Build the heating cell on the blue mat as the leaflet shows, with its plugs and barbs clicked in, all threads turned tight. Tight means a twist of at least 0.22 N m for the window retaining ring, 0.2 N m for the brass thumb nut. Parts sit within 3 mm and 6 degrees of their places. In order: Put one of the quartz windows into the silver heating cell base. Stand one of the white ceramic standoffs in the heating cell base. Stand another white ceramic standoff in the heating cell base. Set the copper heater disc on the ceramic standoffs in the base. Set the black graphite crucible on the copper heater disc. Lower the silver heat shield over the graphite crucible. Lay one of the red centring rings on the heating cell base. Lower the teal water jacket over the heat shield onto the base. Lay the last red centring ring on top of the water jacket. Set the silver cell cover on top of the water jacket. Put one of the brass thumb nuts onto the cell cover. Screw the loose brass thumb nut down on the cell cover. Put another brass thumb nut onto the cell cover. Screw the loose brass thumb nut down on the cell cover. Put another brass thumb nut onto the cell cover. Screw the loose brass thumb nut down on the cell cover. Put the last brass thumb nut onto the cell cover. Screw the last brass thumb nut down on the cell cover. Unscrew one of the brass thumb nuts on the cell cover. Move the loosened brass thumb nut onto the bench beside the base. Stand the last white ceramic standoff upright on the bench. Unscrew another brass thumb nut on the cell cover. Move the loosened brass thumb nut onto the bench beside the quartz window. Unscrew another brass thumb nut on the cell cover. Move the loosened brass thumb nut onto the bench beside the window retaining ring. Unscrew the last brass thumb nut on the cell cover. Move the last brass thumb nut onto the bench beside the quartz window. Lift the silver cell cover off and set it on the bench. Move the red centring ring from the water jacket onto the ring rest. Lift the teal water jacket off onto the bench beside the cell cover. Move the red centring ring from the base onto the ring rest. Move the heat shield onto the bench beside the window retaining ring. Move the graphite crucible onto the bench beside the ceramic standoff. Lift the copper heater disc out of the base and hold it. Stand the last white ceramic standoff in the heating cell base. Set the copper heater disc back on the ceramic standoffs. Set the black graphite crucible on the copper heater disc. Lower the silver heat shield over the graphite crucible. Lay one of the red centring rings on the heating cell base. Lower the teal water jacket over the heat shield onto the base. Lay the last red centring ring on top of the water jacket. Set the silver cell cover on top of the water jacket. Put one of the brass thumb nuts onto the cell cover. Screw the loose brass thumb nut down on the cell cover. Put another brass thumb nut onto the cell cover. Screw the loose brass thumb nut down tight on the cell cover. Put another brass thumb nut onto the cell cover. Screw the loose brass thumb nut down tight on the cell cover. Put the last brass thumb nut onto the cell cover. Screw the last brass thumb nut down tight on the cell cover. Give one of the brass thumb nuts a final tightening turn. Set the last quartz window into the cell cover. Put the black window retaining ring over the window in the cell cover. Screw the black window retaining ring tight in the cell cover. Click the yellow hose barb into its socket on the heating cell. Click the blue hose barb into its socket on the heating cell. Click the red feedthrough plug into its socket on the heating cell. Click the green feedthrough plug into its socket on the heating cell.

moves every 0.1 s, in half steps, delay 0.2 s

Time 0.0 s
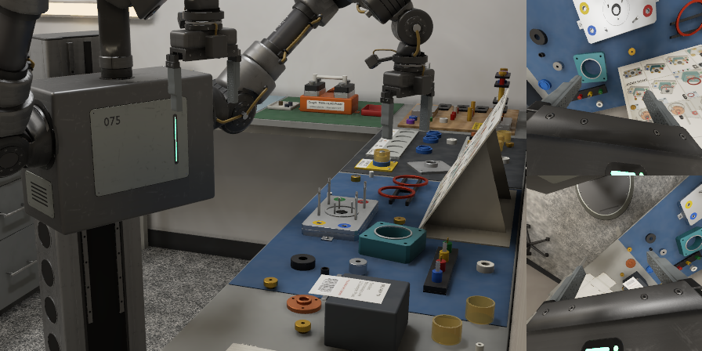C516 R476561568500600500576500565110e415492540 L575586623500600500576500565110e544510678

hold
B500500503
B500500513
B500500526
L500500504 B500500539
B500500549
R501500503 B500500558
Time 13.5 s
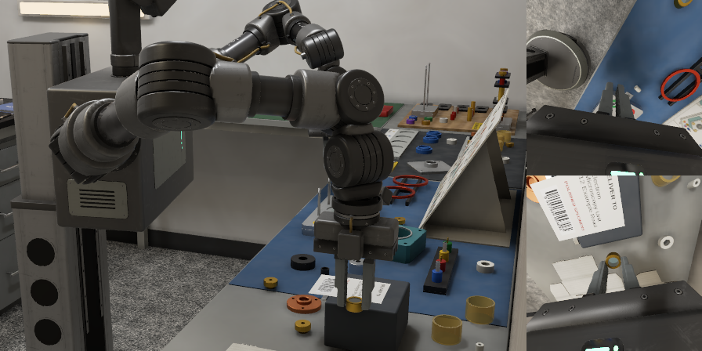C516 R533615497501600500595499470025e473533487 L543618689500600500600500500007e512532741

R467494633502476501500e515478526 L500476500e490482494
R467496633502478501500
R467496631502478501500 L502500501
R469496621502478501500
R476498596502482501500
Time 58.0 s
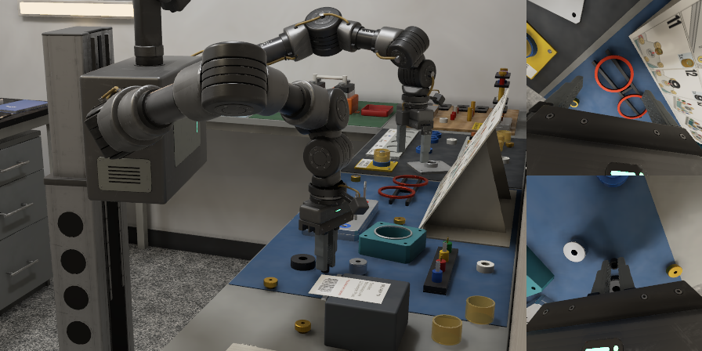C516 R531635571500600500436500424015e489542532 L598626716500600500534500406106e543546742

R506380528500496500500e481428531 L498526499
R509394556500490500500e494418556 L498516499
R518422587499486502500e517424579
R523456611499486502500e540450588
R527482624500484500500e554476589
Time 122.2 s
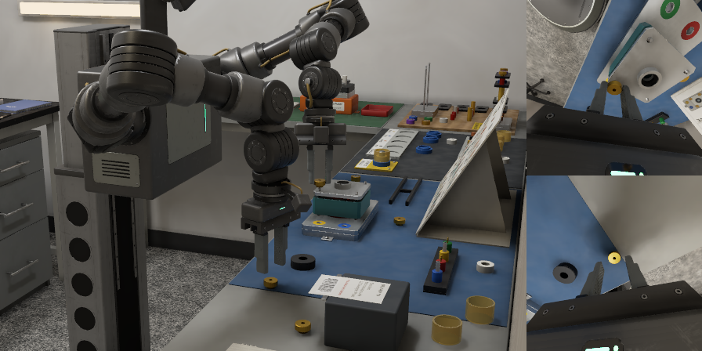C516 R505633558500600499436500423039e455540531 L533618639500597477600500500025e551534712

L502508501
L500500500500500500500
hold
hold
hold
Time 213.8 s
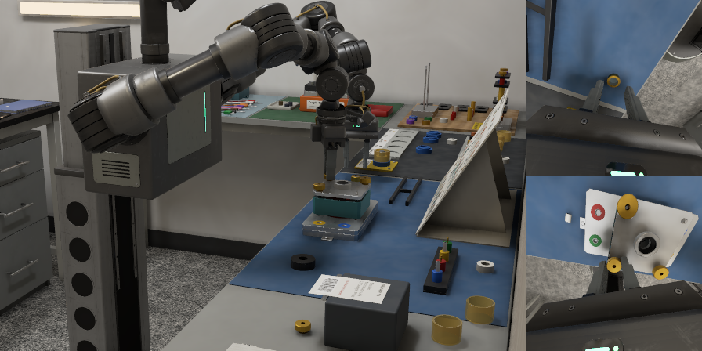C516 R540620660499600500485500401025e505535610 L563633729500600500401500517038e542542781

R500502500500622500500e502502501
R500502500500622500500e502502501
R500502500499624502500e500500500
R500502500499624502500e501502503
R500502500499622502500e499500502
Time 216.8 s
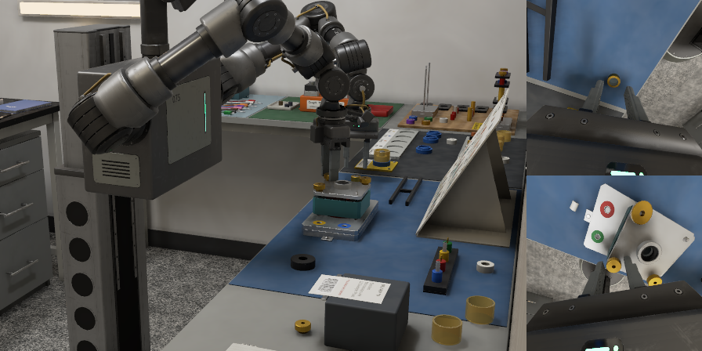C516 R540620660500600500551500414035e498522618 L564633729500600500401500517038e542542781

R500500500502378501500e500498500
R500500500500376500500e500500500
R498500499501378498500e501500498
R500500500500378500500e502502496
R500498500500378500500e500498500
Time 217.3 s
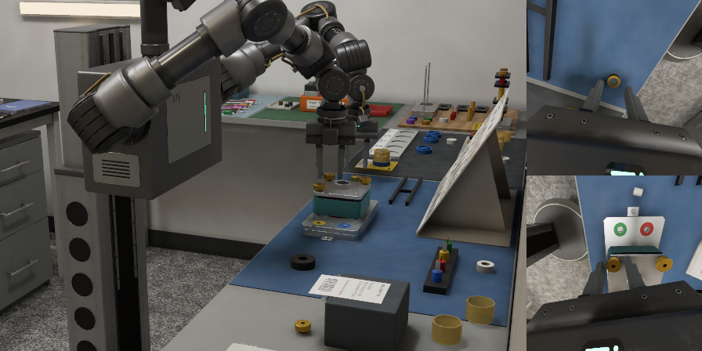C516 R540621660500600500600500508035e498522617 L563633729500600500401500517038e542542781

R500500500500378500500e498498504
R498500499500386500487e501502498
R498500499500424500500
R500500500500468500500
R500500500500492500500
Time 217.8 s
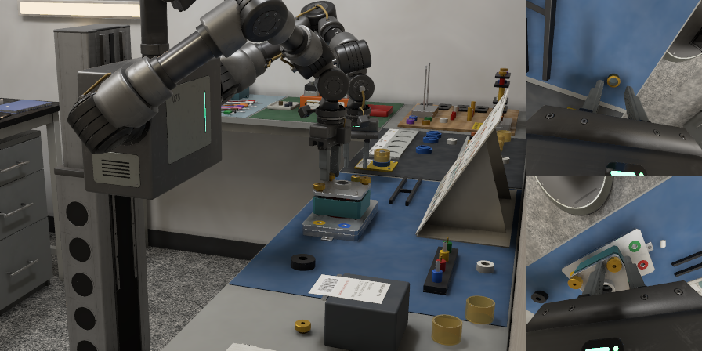C516 R540620660500600500549500587034e498522617 L564633729500600500401500517038e542542781

hold
hold
R500500500500500500496
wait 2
R500500500500546500490
R500500500500590500500
R500500500500610500500
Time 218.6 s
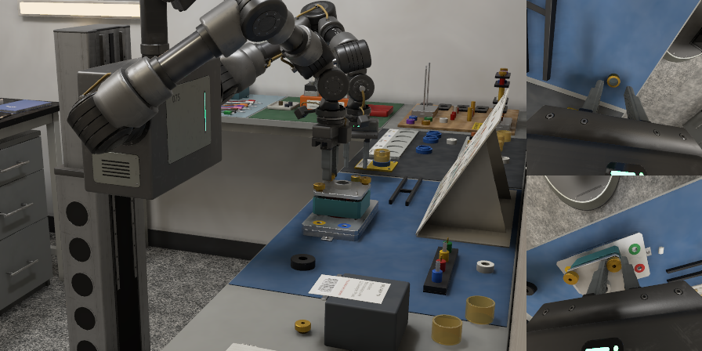C516 R540620660500600500555500583024e498523617 L563633729500600500401500517038e542542781

R500500500500612500500
R500500500500612500500
R500500500500610500500
R500500500500610500500
R500500500500610500500
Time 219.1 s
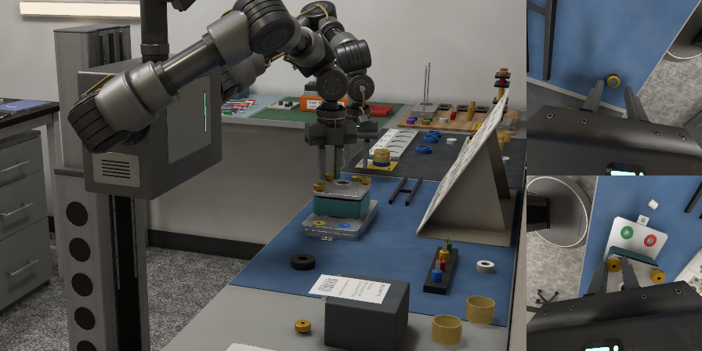C516 R540621659500600499600500499024e502529613 L564633729500600500401500517038e542542781

R500500500500610500500
R500500500500612500500
R502498501500610500500e504510495
R502498501500610500500
R502498501500610500500e500498500
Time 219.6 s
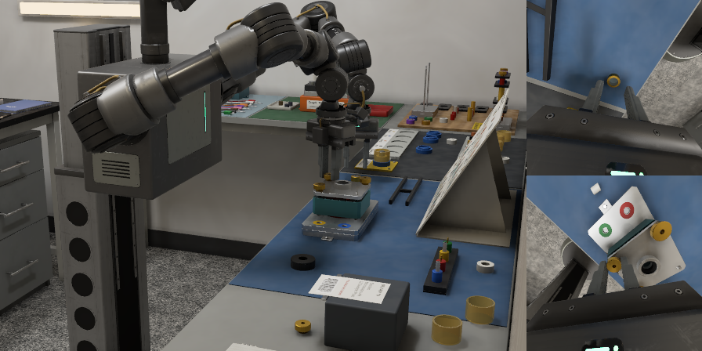C516 R540621660500600500552500415024e506535610 L563633729500600500401500517038e542542781

R502498501500610500500e498496499
R503498499500612500500e497494501
R503498499500608500500
R503498499498582499500e497494501
R501498498498556499500
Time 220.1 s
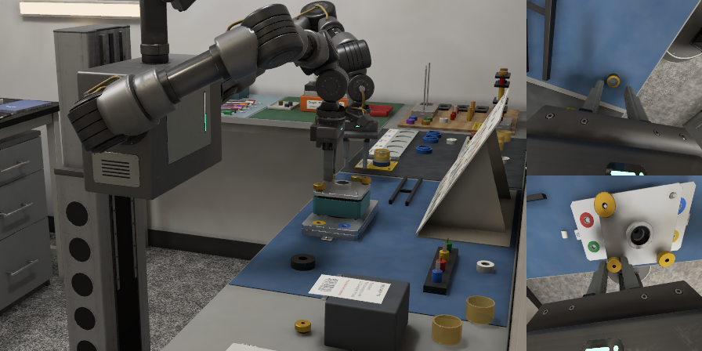C516 R540621660499600501457500410024e506536609 L563633729500600500401500517038e542542781

R501498498498542499500e497494503
R501498498500540500500
R501498498500540500500e499498502
R501498498500540500500e495490507
R501498498498540499500
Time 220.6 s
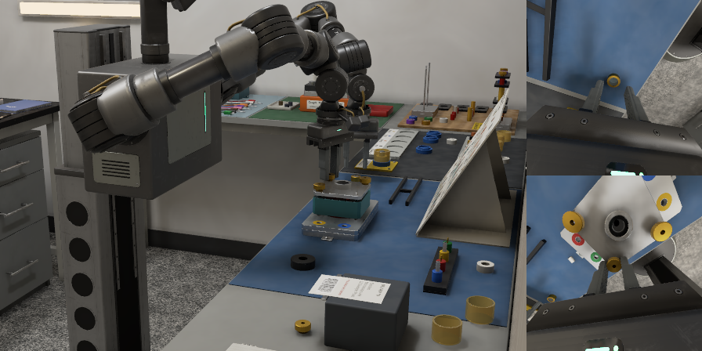C516 R540621660500600501423500437024e506536609 L564633729500600500401500517038e542542781

R501498498498540499500
R501498498500540500500
R501498498500540500500
R501498498500540500500e496490505
R501498498500540500500
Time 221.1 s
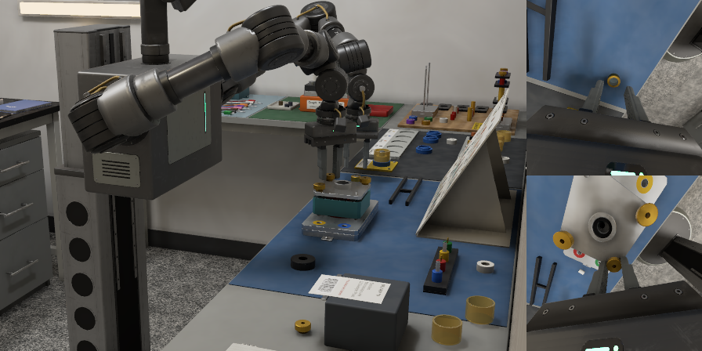C516 R540621660500600501405500469024e506536609 L564633729500600500401500517038e542542781

R501498498500540500500
R501498498500538500500
R501498498500530500500
R501498498500520500500e498496504
R501498498500516500500
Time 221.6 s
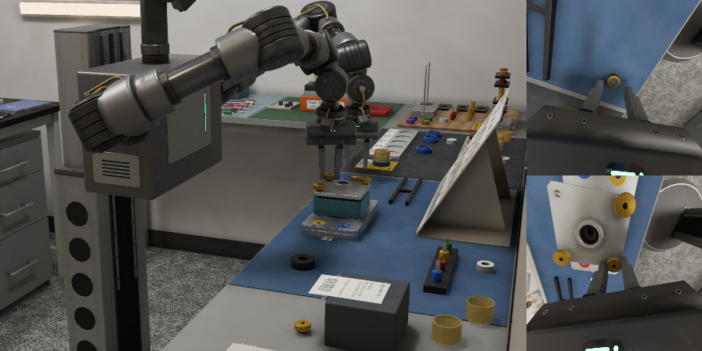C516 R540621660500600501400500501024e506536609 L564633729500600500401500517038e542542781

R501498498500514500500e496490505
R501498498500514500500
R501498498500514500500e495490507
R501498498499514502500
R501498498500514500500
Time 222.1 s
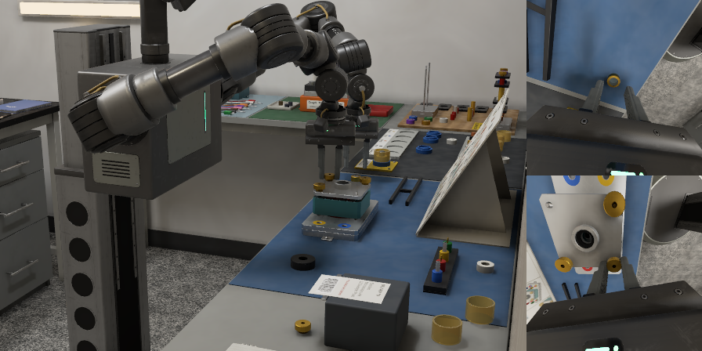C516 R540621660500600501401500514024e505535609 L563633729500600500401500517038e542542781

R501498498500514500500
R500500500500494500500
R500500500500490500500
hold
hold
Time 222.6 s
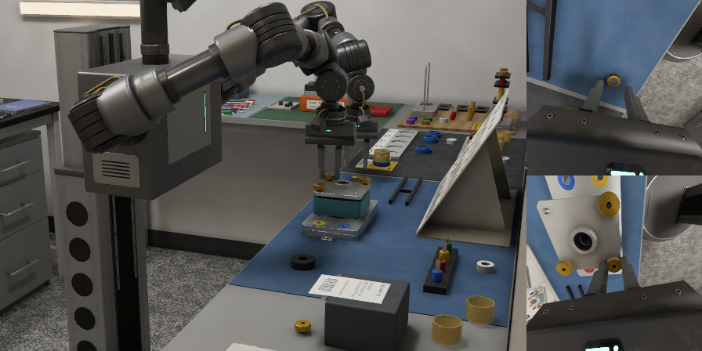C516 R540621660500600501402500518024e505535609 L563633729500600500401500517038e542542781

hold
R500500500500510500500
R500500500500520500500
R500500500500518500500
R500500500500510500500
hold
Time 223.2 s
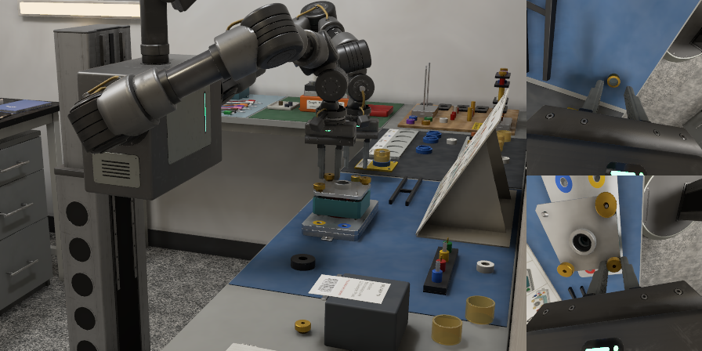C516 R540621660500600501403500526024e506535609 L564633729500600500401500517038e542542781

hold
L500516500
L500530500e511526500
L503532499e513530501
L503524499500502500500e509526504
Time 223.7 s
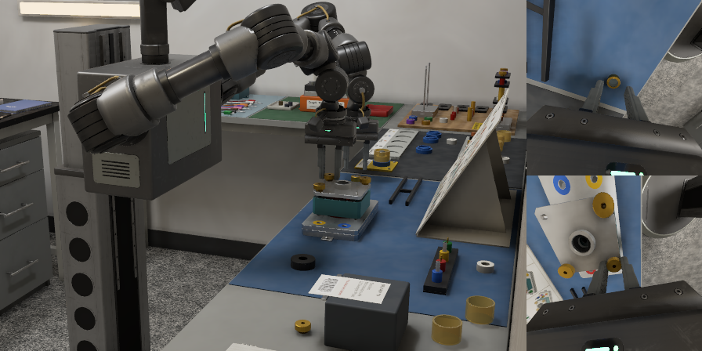C516 R540621660500600501404500527024e506535609 L564636729500600500401500517038e543544781

L500516500
R500500500500500500511 L497510501500500500483
L500504500
hold
hold
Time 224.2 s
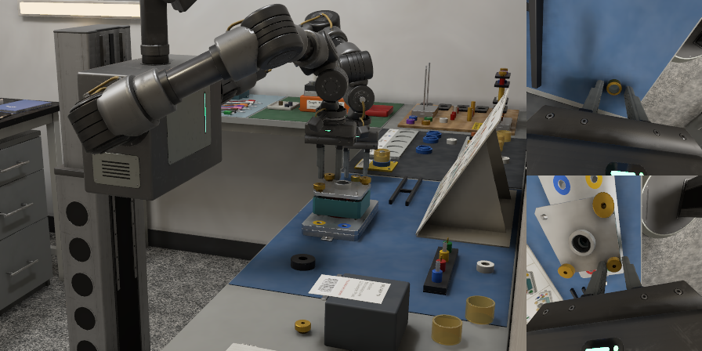C516 R540621660500600501404500527035e506535609 L564640729500600500402500517035e544548781

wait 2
R499496497 L498496499500500500496
R500474496500502500500 L498476499
R497454486500506500504 L500450500
R489456448503518499500e474458448 L500422500
R481474405505532498500e471464402 L498410499
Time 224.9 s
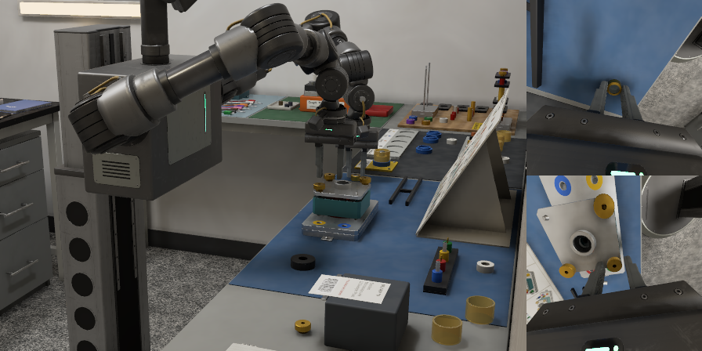C516 R540617659500600501404500528035e504533608 L564637729500600500402500517024e543546782

R477492378505540498500e470484373 L497422497
R477504373505542498500e469504370 L500446496
R477508372505542498500e460512371 L502474501
R478506376503542497500e453514379 L502492501
R477506373503542497500e445514386
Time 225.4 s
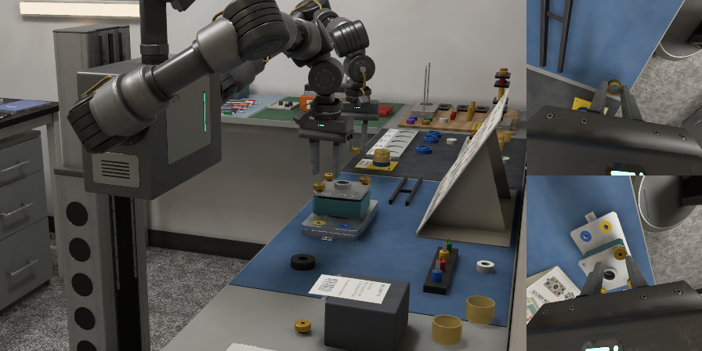C516 R535613632503600504417500556039e495529578 L564619728500600500402500518024e538538783

R475508371503542497500e438516392
R476510369503542497500e432518398
R477508372502542496500e430520408
R477506373502542496500e424518417
R477506373502542494500e418504431 L499500502
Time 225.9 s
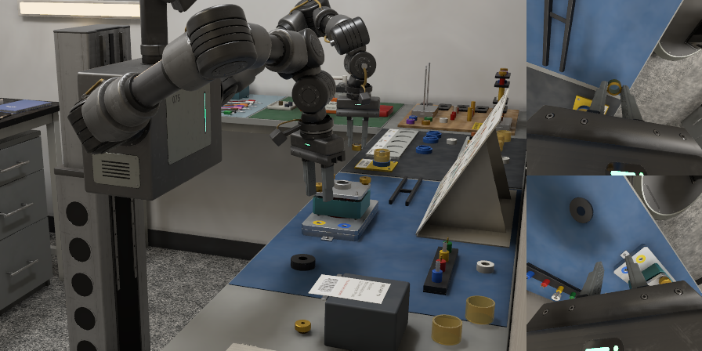C516 R529616599508599506445500583039e479534549 L564619728500600500402500517024e538538782

R477508372500542494500e417502440
R477506373500540494500e423514445
R477506372500542496500e426524448
R477508372500542496500e431524457
R478508370500542496500
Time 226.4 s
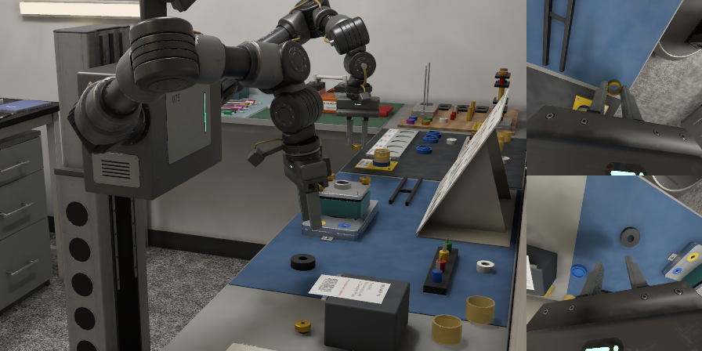C516 R523617565515599503480500598039e457538533 L564619729500600500402500517024e538538783

R477506372499542493500
R477508372498542495500
R480514375498540495500e457526478
R489538396498534495500e476528484
R501556425497526497500e493536486
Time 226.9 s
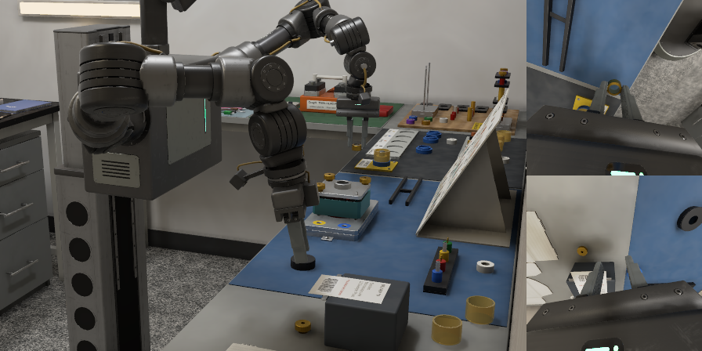C516 R517620531520598497518500598039e442545524 L564619729500600500402500517024e538538783

R506556459498514499500e508536490
R509544484
R508526497
R506514502
hold
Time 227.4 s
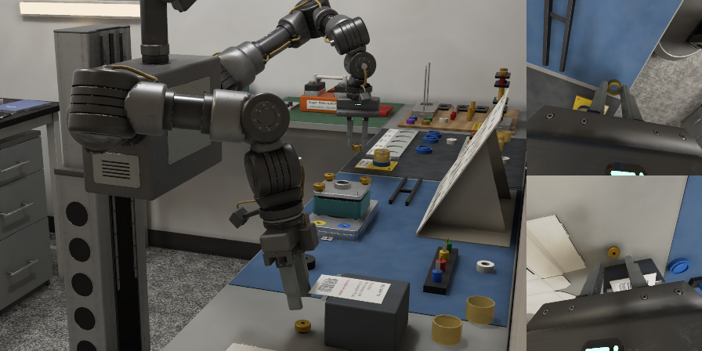C516 R517632517521598493534500594039e443553522 L564619729500600500402500517024e538538783

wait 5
L500500500
hold
hold
R498518499498502499500
R498536499
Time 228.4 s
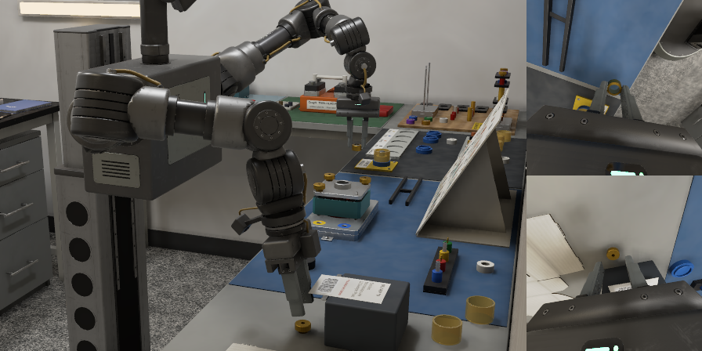C516 R517633517521598493533500594039e443553522 L564619729500600500402500517024e538538782

R498538499501502498500
R503528497 L500500500
R503518499
R502510501500500500482
R502504501
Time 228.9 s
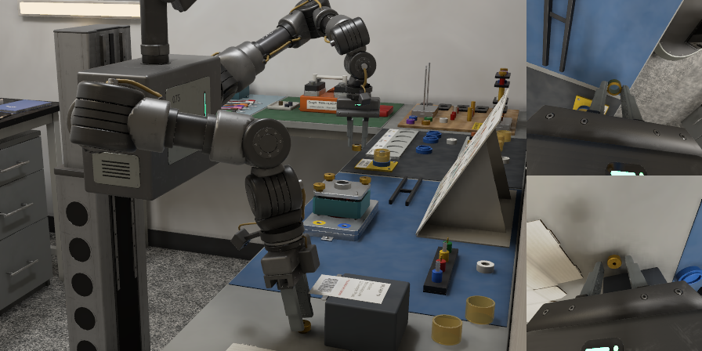C516 R517640516522597492535500594039e444557521 L564619729500600500402500517024e538538783

hold
hold
R498496499
R493476501
R489448506500500500495
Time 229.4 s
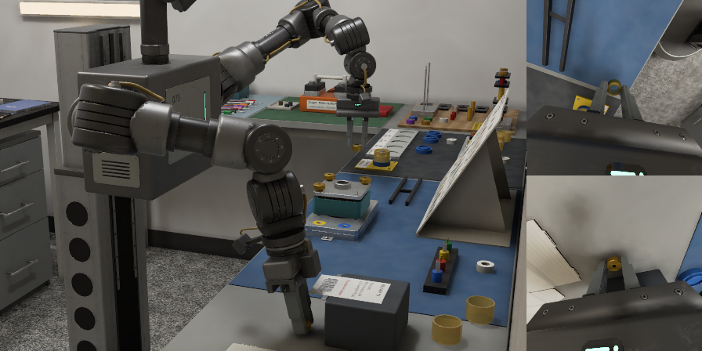C516 R518641516522597492535500594025e444557521 L564619729500600500402500517024e538538783

R484416513500496500500e478458506
R485398526500488500500e478446511
R502416564499464502500
R522444598499440502500
R538470617499428502500
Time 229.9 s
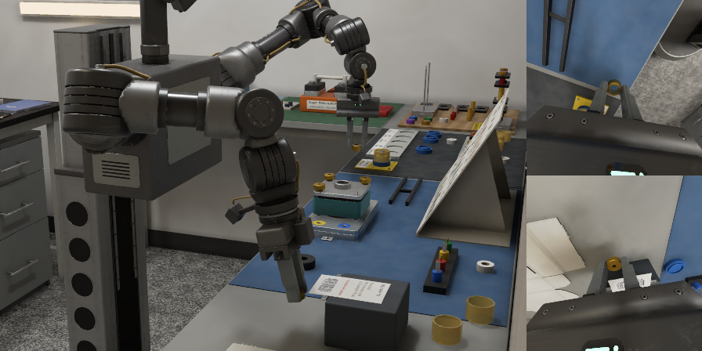C516 R515623521523597493528500596025e440548522 L564619729500600500402500517024e538538783

R545484627500424500500e555474525
R545490627502424501500e563474530
R543490626502424501500e567474536
R543490626502424501500
R544490629500424500500
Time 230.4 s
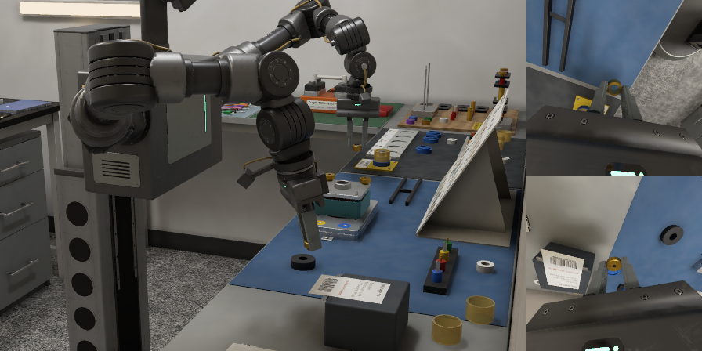C516 R525617552521597507464501593025e454540530 L564619729500600500402500517024e538538783

R544490624500428500500
R542490623501426498500e581478566
R540490623503426499500e580476574
R540490623502426501500e580478585
R540490623500426500500e580480596
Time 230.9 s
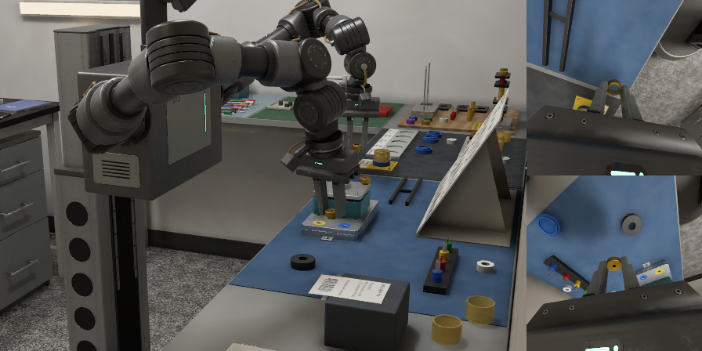C516 R536614585511598519413501549025e475535546 L564619729500600500402500517024e538538783

R541490621500428500500e576482605
R541488621501426498500e571484616
R538492617501428498500e563486625
R534500605500434500500
R529508588500444500500
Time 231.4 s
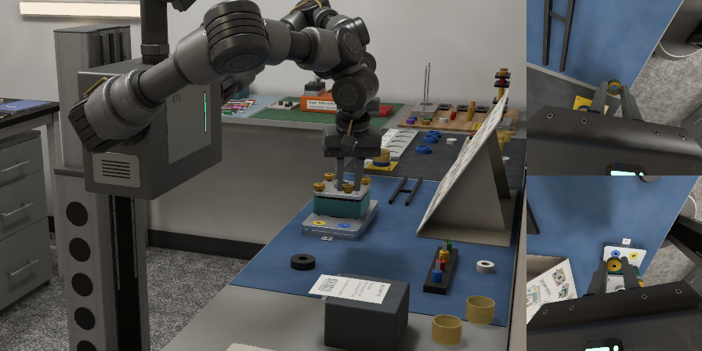C516 R547612617496598522401500484025e495530575 L564619729500600500402500517024e538538783

R518522555501464498500
R510528524501484498500
R502524501
R499514497
R500506500500500500500
